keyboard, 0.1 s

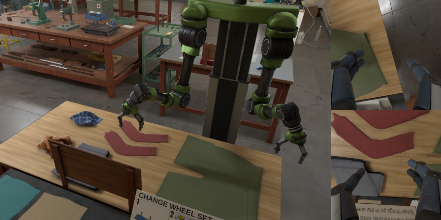R -165 832 1158, 0 100 0, 98 0 -20, 95, tips 0 -57 146, 12 56 147, -12 56 147. L 631 834 947, 0 100 1, 72 0 -70, 95, tips 0 57 146, 12 -55 147, -12 -55 147. Base. Camera 1832, 2 53 85, 100 -3 0

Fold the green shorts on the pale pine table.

R> d9 f1 s17 q3 x20 thumb 0 4 0 index 0 -3 0 middle 0 -3 0 L> a10 f1 s10 e2 x19 thumb 0 -3 0 index 0 3 0 middle 0 3 0
